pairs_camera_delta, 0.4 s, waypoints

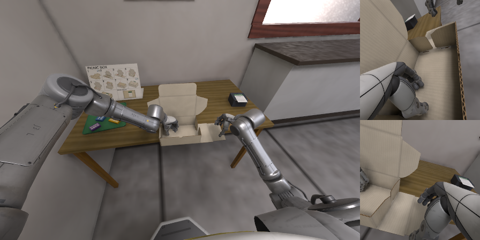R 233 51 729, -33 66 67, 6 -70 71, 74, tips 11 3 134, 25 92 135, 7 95 135, -11 95 131. L -57 81 810, -7 76 65, -70 42 -58, 39, tips 14 -23 134, 25 -77 135, 6 -79 135, -12 -79 131. Base. Head -11 44. Camera 1445, 0 -71 -70

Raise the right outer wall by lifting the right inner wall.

R: position x=+78 y=+44 z=+6 rotation rx=+0.9 ry=-5.6 rz=+9.7 grip=-10 thumb thumb_x=+2 thumb_y=+7 thumb_z=+0 index index_x=+0 index_y=-1 index_z=+0 middle middle_x=+0 middle_y=-5 middle_z=+0 ring ring_x=+0 ring_y=-3 ring_z=+0 | L: position x=-4 y=+15 z=+6 rotation rx=-1.4 ry=-1.0 rz=+1.2 grip=+1 thumb thumb_x=+0 thumb_y=+0 thumb_z=+0 index index_x=+0 index_y=+0 index_z=+1 middle middle_x=+0 middle_y=+0 middle_z=+1 ring ring_x=+0 ring_y=+1 ring_z=+0 | base forward=+0 left=+0 turn_left=+0.0
